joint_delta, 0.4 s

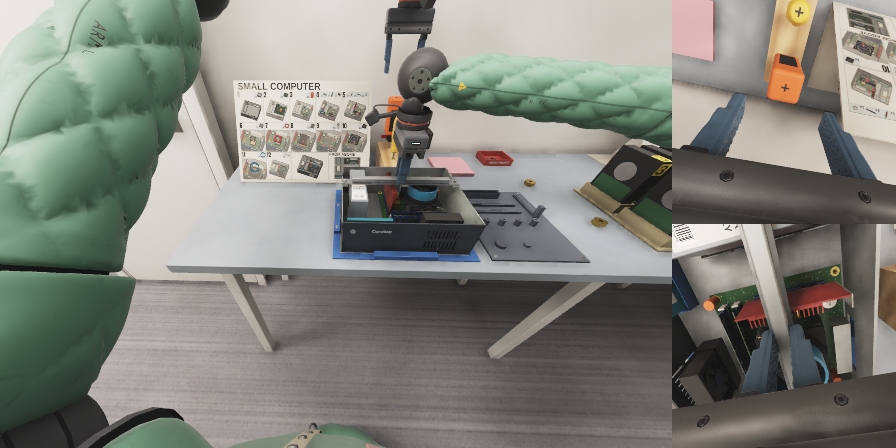R joints 105 39 -90 116 -76 93 -19, 653 -73 111, 0 0 -100, 99 12 0, 13. L joints 123 6 -114 56 127 -93 50, 924 -57 299, 0 0 -100, -11 99 0, 70. Torso joints 448. Base. Camera 146 10 394, 74 11 -67, 15 -99 0

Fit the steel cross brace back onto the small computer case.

R491500494503489496502487 L499499500497500499499500 B500500500
